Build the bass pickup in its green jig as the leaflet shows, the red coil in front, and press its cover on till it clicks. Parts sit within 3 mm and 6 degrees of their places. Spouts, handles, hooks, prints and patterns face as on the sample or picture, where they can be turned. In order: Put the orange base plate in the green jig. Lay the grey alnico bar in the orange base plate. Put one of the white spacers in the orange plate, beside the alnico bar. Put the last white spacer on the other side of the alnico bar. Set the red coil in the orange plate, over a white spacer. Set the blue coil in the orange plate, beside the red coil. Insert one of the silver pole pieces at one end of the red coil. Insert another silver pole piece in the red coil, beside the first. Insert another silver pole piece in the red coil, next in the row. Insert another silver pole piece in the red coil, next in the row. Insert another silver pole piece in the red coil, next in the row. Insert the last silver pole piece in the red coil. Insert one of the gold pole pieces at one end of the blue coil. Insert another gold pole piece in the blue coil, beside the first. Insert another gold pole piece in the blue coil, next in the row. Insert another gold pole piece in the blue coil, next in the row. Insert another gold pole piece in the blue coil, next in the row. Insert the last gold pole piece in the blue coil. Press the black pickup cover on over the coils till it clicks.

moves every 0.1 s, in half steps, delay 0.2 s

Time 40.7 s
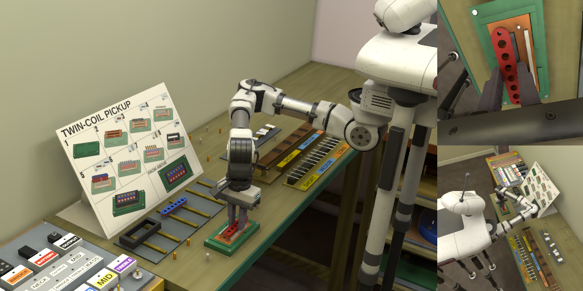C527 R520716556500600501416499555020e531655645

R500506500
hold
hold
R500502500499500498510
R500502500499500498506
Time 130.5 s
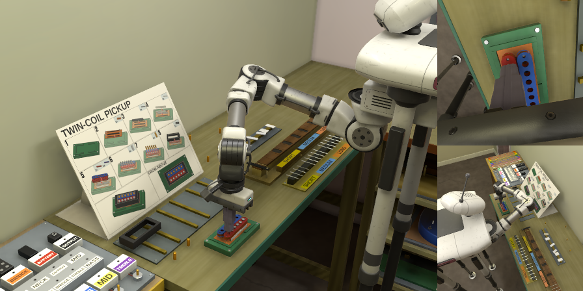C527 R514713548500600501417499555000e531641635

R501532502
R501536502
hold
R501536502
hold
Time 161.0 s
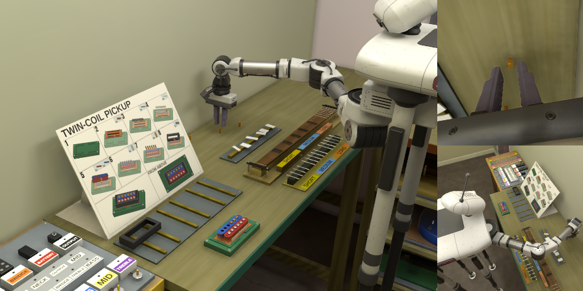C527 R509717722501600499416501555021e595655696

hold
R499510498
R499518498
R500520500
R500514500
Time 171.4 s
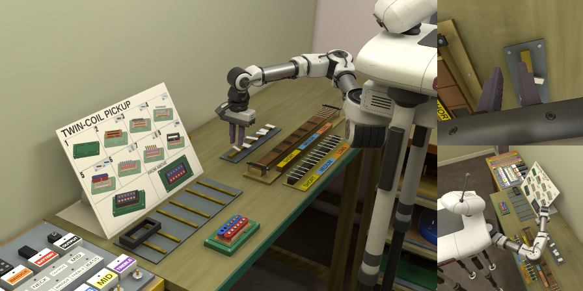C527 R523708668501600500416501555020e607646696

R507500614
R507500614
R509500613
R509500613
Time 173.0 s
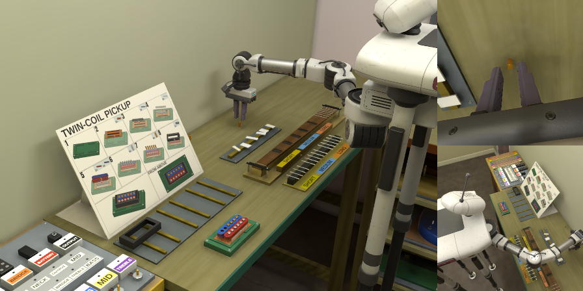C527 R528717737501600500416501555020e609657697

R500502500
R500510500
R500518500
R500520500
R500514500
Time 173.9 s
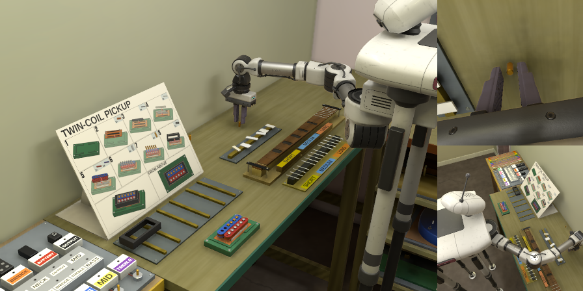C527 R529721737501600500416501555020e609658698

hold
R500500500
hold
hold
hold
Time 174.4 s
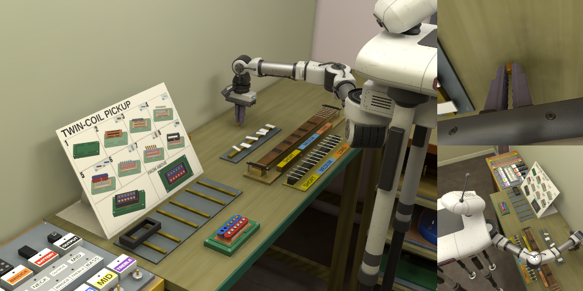C527 R529721737501600500416501555007e609658698

R500498500
R500486500
R499466498
R501440487
R499426471
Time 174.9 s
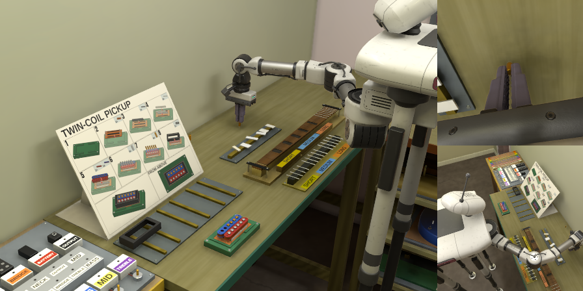C527 R528719737501600500416501555006e609658698

R494432439
R493452411
R490474393
R491490389
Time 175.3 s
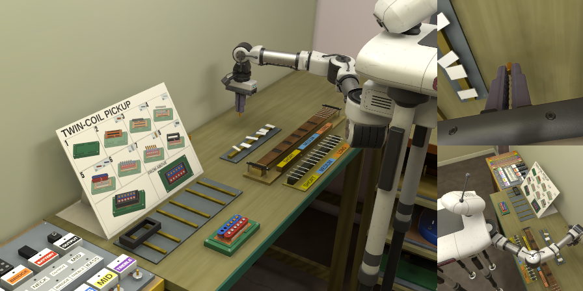C527 R528706728500600500416500555006e611651697

R491500387
R490502385
R488500385
R489500387
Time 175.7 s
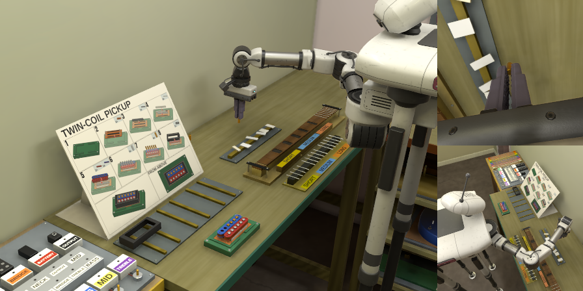C527 R526704703501600501416500555006e615646696

R491500387
R491500387
R491500387e468496498
R489500387
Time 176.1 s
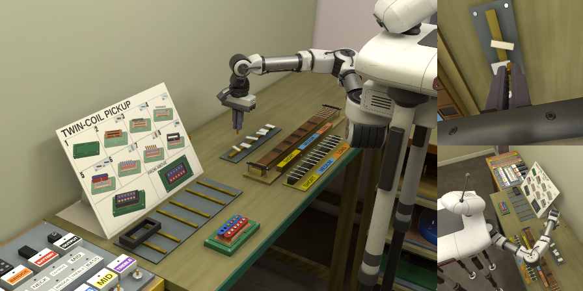C527 R524704682501600501416500555006e613644696

R489502387
R491500387
R491500387
R491500387
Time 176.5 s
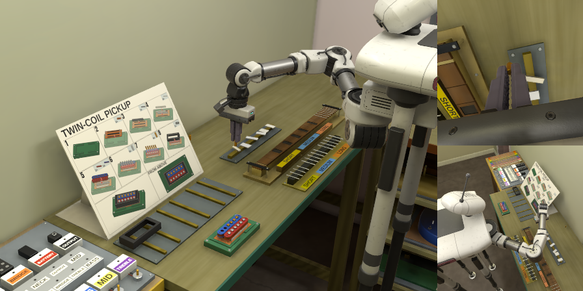C527 R521704659501600501416500555006e605642695

R489500387
R489500387
R491500387
R491500389
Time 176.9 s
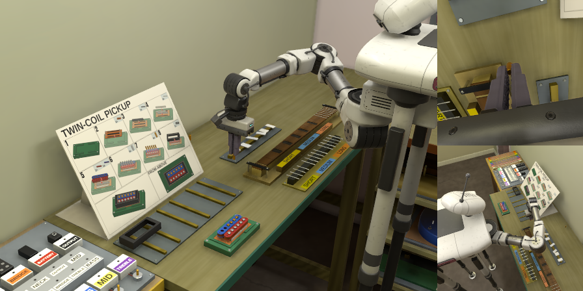C527 R519704632501600501416500555006e587638690

R491500389
R489500387
R489500387
R491498387
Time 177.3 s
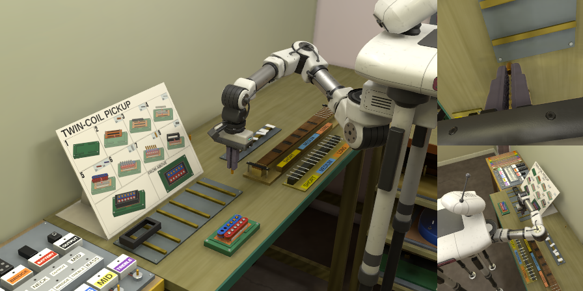C527 R517704612501600501416500555006e574636684

R491498387e413514438
R491500387e409534431
R489502389e418526424
R489502389
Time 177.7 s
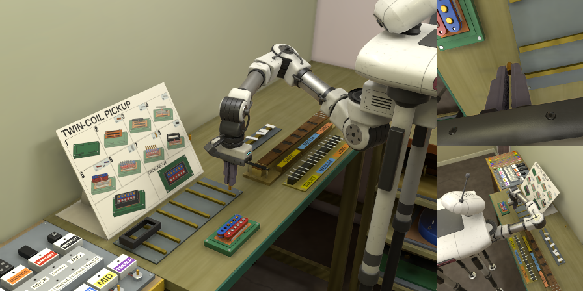C527 R515703585501600501416500555006e551637667

R490502391
R491506397
R492514415
R496522437
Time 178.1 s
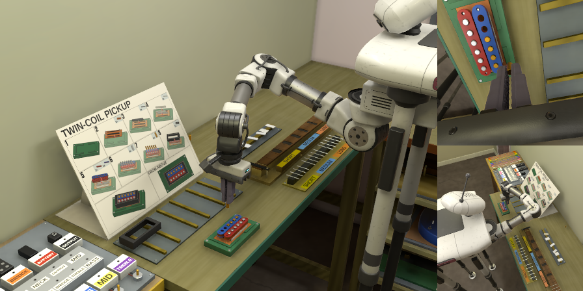C527 R513704565501600501416500555006e540638653

R497524464
R498524486
R499516498
R500508500
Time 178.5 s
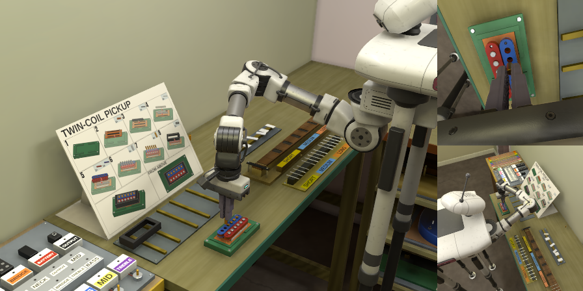C527 R512708554500600501416500555006e533640641

hold
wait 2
R501502502
R501504502
R501506502
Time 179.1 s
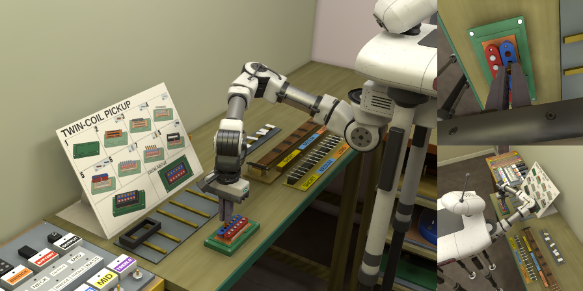C527 R512710554500600501416500555006e533641641

R500510500
R500512500
R499512498
R500514500
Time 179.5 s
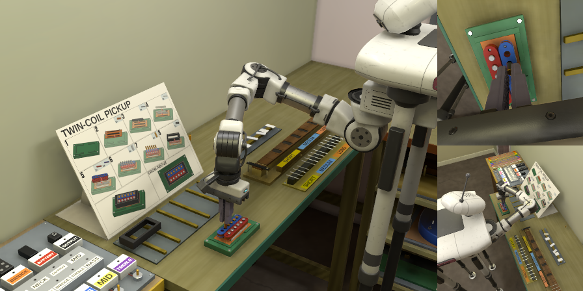C527 R512711554500600501416500555006e533641641

R500516500
R500518500
R500520500
R500524500
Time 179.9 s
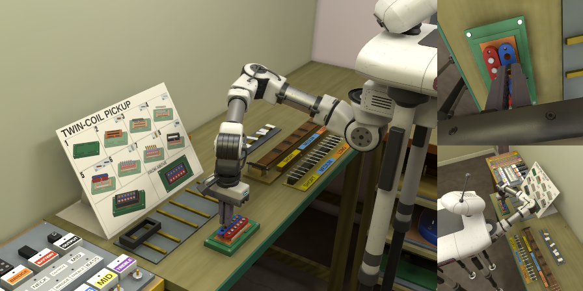C527 R512713554500600501416500555006e532642641

R500524500
R500524500
R500524500
R500524500
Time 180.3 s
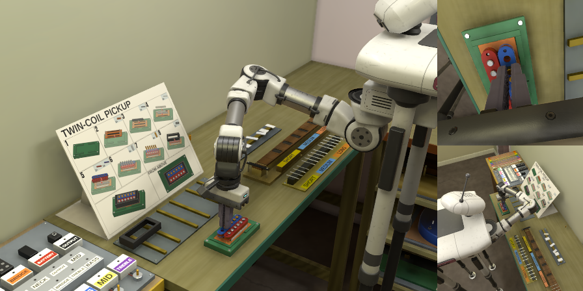C527 R512715554500600501416500555006e532643640

R500522500
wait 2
R500512500
R500502500499500498510
R500500500499500498507
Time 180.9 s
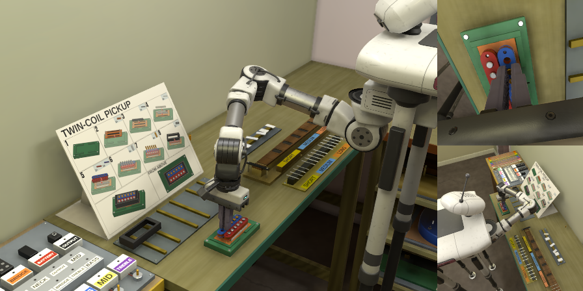C527 R512716554500600501416499555006e532644640

hold
hold
hold
hold
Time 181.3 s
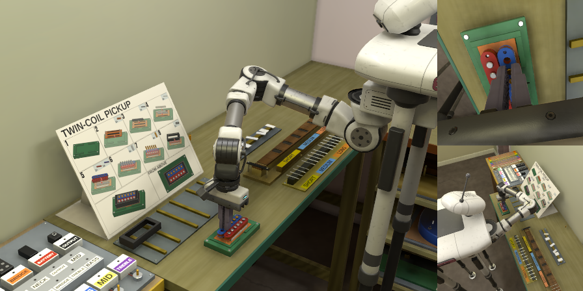C527 R512716554501600500416500555006e532644640

R500498500
R501484502
R503470510502496501500
R507466542504488501500
R511470574506482500508
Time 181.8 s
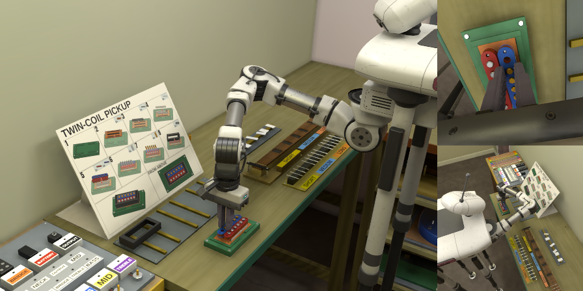C527 R512715554501600500416500555013e532643641

R512482600506478500500
R510492609508476500500
R497498615508476500500
R483500614508476500500
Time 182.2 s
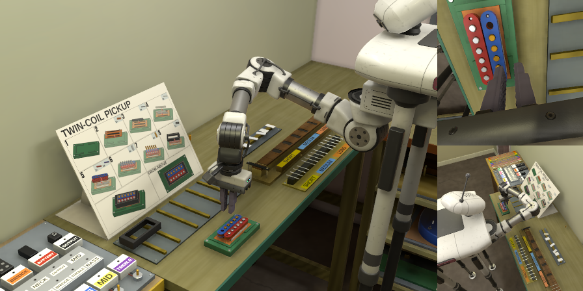C527 R514709567500600504411498545013e538639651

R476500614508476498500
R476500614508476500500
R476500614508476500500
R476500614508476500500
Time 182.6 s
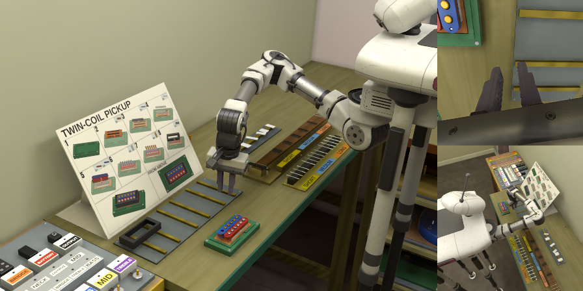C527 R512708591499600509404496528021e550639667

R476500614508476500500
R476500614508476500500
R478500613508476500500
R476500614508476500500
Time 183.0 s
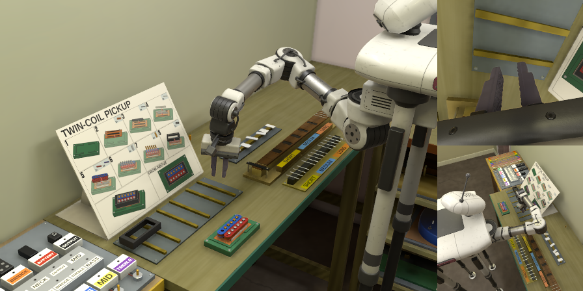C527 R506708617497599514401495509021e566640680

R476500614509476502500
R476500612509474502500
R476500612508474500500
R476500612508476500500
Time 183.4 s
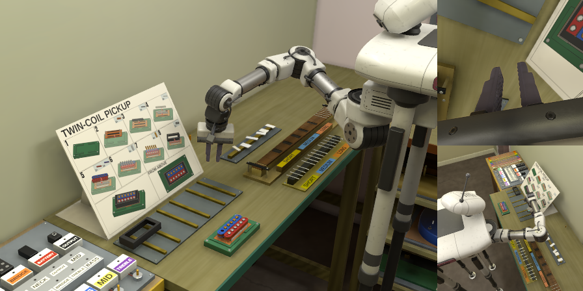C527 R502708638494598518400495494021e574641685

R476500614508476500500
R476498614508476500500
R476498614506476500500
R476500612509476502500
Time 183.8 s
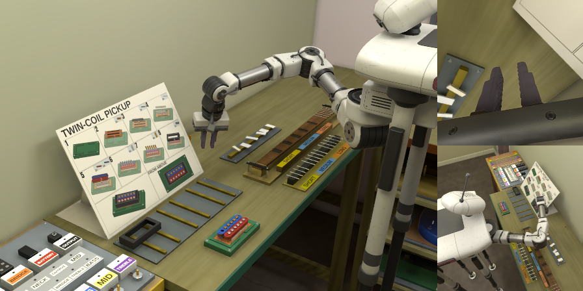C527 R497708662491597522403496476021e583642689

R471500609509474502500
R464500607509474502500
R456506600508476500500
R451516589508478500500
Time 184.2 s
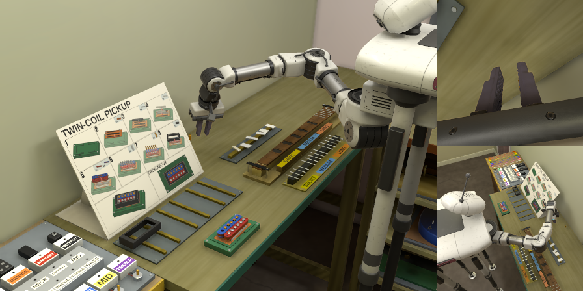C527 R492708685486596525409497459021e588644692

R456528568506482500500
R467536546504486501500
R481536522504490501500
R492528508502494501500
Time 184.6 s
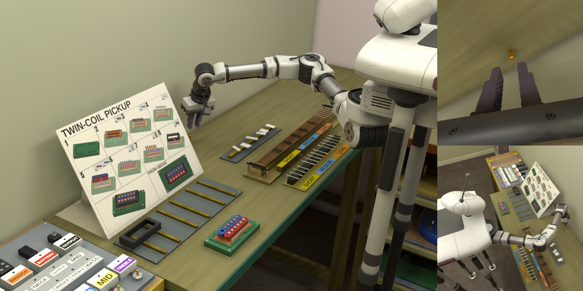C527 R483711704482595527416500445021e584649691

R498516501
hold
R499500498
hold
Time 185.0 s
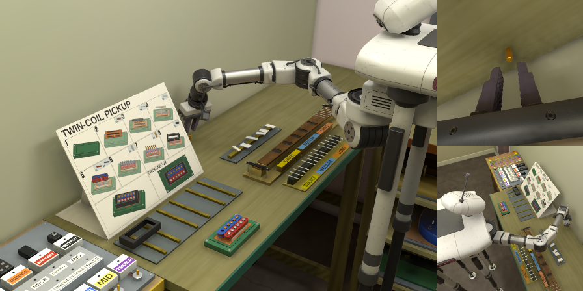C527 R481717707481594527419500441021e582652691

R499500498500498500500
R499510498
R500520500
R498520501
R498512501
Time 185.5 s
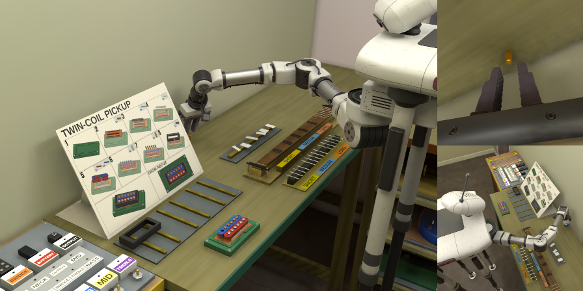C527 R481718707480594527420500440021e582653691

R500506500
hold
hold
R500500500500500500479
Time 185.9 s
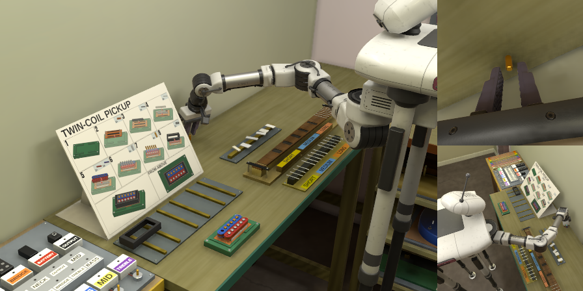C527 R481721707480594527420500440021e582654692

hold
hold
hold
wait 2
R500496500
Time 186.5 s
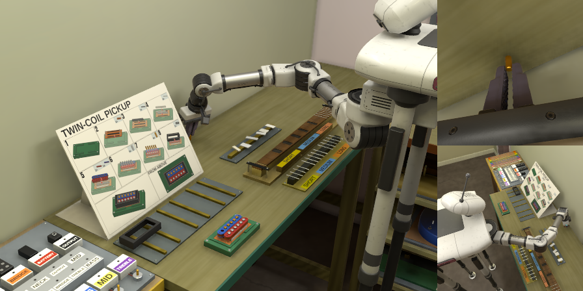C527 R481721707480594527420500440007e582654692

R500484500
R501468498500502500500
R506442490500510500500
R515426477500516500500e507462496
R532432450500520500500e520458499
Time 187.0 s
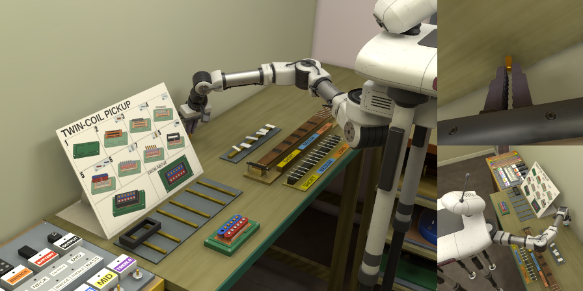C527 R481718707480594527419500441007e582653691

R547450426500522500500e525460500
R548472407500524500500
R541490398499524498500
R534500392499524498500
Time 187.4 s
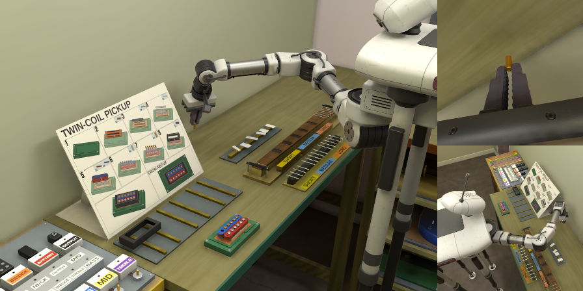C527 R487705697484594530412500452007e586644691

R527502390499524498500
R522502389500524500500
R522500389500524500500
R522500389498522501500
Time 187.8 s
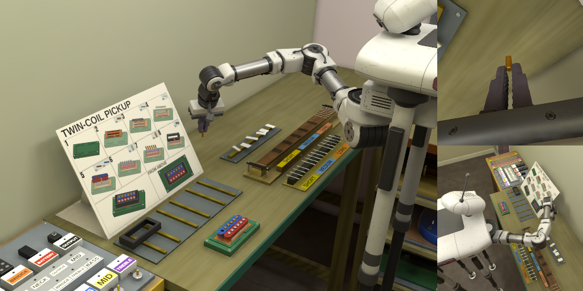C527 R494703675489594533405501468007e584639689

R522502389498522501500
R522502389499524498500
R520500389499524498500
R520500389500524500500
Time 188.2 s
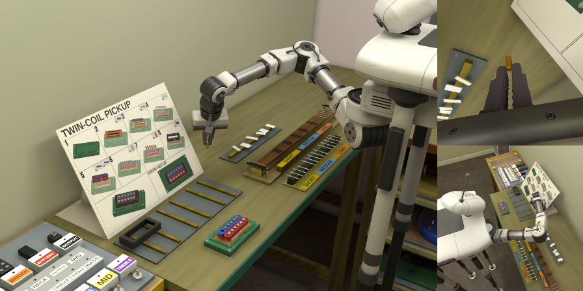C527 R499703650495594534401500486007e572635682

R522500389498522501500
R522502389498522501500
R522500389500524500500
R522500389500524500500
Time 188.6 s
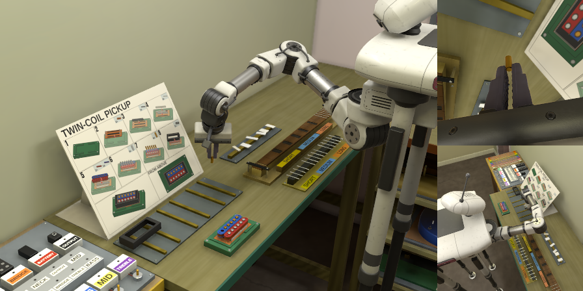C527 R503703629500594535400500500007e562634675

R522500389499524498500
R522500389498524499500
R522500389500524500500
R522500389500522500500
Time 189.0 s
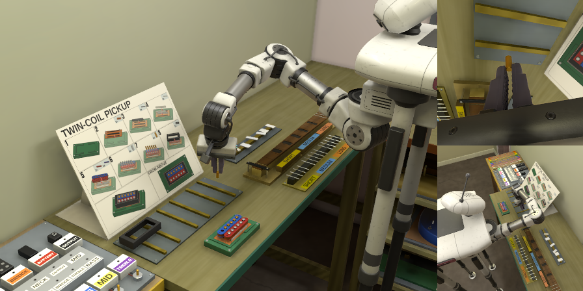C527 R507703606506594534402500517007e549633663

R520500389500522500500
R518500388498524501500
R512502389498524501500
R501504392498522501500
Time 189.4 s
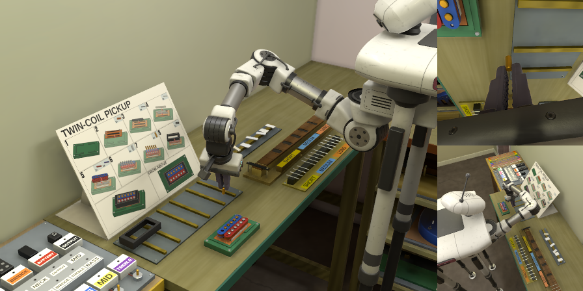C527 R512703583512594533406500533007e538633646

R492508399500520500500
R488516416500518500500
R490524439500514500500
R493526467498510501500
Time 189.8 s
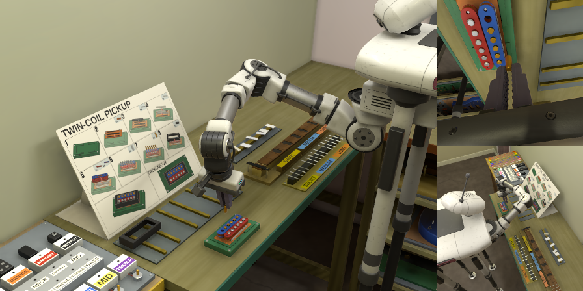C527 R512704561517594531412500548007e530636627

R496524486
R499516498
R500508500
hold
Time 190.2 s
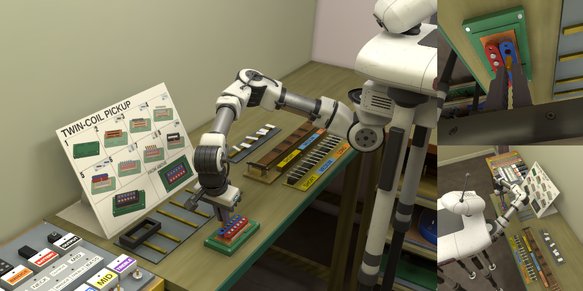C527 R511709552519594529416500555007e527640620

hold
hold
R500502500
R500504500499500498500
R500506500
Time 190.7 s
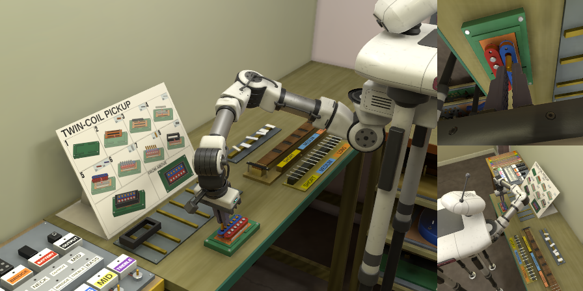C527 R511710552519594529416500555007e527640620

R500508500
R500510500
R500512500
R500514500
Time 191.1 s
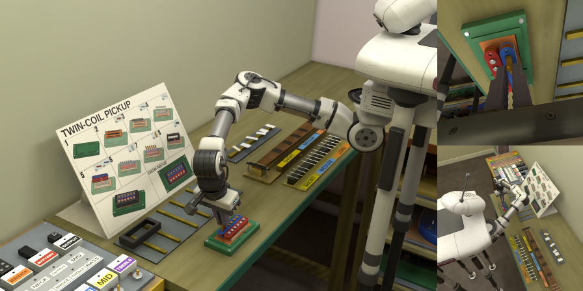C527 R511711552520594529416501555007e527641620

R500516500
R500518500
R501522502
R501524502
